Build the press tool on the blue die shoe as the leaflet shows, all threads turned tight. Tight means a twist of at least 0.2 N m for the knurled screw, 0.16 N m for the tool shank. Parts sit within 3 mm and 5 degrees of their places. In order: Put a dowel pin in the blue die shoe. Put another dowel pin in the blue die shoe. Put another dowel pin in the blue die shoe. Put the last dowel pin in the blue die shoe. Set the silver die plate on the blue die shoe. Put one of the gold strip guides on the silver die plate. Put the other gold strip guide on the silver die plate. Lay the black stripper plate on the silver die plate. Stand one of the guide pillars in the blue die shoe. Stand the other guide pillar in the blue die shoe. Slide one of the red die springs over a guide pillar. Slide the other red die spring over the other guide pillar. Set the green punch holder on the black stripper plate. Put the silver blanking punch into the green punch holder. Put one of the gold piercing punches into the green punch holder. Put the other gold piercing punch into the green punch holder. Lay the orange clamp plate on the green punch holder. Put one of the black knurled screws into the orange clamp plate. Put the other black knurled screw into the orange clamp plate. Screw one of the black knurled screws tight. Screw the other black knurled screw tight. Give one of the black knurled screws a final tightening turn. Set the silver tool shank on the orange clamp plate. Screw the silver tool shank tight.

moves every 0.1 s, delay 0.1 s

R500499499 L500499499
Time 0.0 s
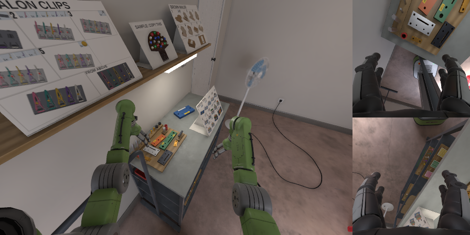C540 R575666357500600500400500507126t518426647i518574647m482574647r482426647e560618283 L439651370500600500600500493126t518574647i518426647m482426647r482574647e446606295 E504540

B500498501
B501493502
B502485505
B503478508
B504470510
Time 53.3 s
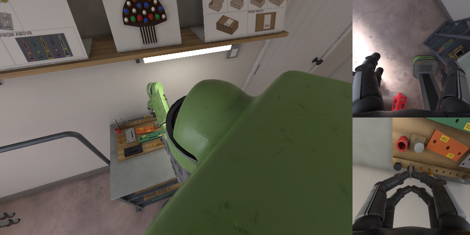C551 R463671404485595526416501446003t518489646i518508646m482505646r482494646e499629317 L343646233500600500548500588126t518574647i518426647m482426647r482574647e413602208 E439551

R553502506501513499500
R553502506500513499500
R554502506500513499500
R554502507500513499500
R554502507500513499500
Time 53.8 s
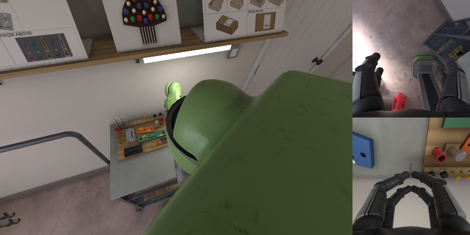C551 R492673409492595529405502468003t518489646i518508646m482505646r482494646e508631316 L342646233500600500548500588126t518574647i518426647m482426647r482574647e413602208 E439551

R553503507501513499500
R553504506501513499500
R553506506500513499500
R551508507500512499500
R543512505500511499500
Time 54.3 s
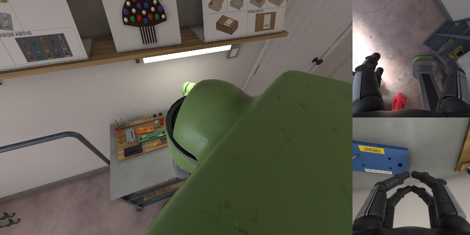C551 R521675413500595530400503491003t518489646i518508646m482505646r482494646e516630318 L342646233500600500548500588126t518574647i518426647m482426647r482574647e413602208 E439551

R534514503501509499500
R520512502501505499500
R508511499
R503508498
R501507497
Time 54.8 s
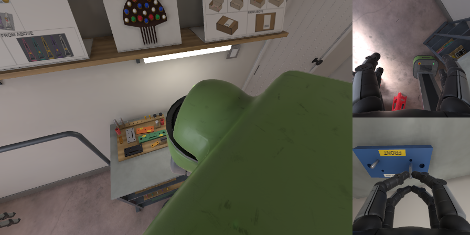C551 R536681416505595531400504504003t518489646i518508646m482505646r482494646e521629321 L342647233500600500548500588126t518574647i518426647m482426647r482574647e414602209 E439551

hold
hold
hold
hold
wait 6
R501509497
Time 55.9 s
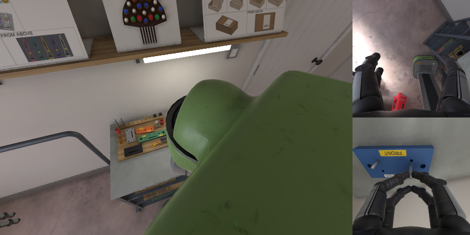C551 R536681416505595532400504504003t518489646i518508646m482505646r482494646e520630321 L342646233500600500548500588126t518574647i518426647m482426647r482574647e413602209 E439551

R500512496498500501500
R500513495
hold
R501511495
R501511495
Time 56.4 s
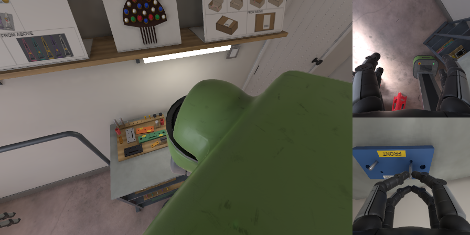C551 R536683417504595531400503504003t518489646i518508646m482505646r482494646e521630322 L342647233500600500548500588126t518574647i518426647m482426647r482574647e413603209 E439551

R501512495
hold
R500510494
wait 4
R500507494
R500504494
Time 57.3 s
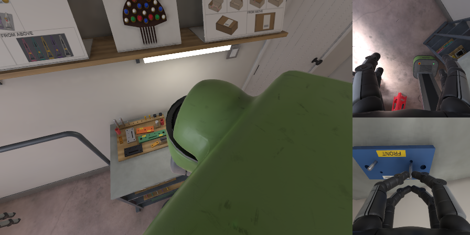C551 R536684417504595532400504504003t518489646i518508646m482505646r482494646e521630322 L342646233500600500548500588126t518574647i518426647m482426647r482574647e413603209 E439551

R501503494
R501504495
hold
hold
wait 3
R501509496498500501500
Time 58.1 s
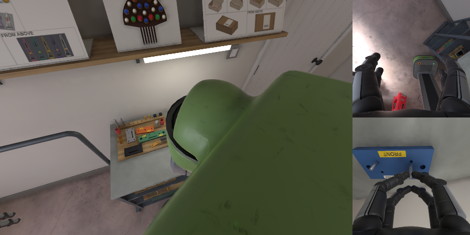C551 R536682417504595531400503504003t518489646i518508646m482505646r482494646e521630322 L342646233500600500548500588126t518574647i518426647m482426647r482574647e413602209 E439551

R501512495
R501512495
R501512494
R501512494
R501513494
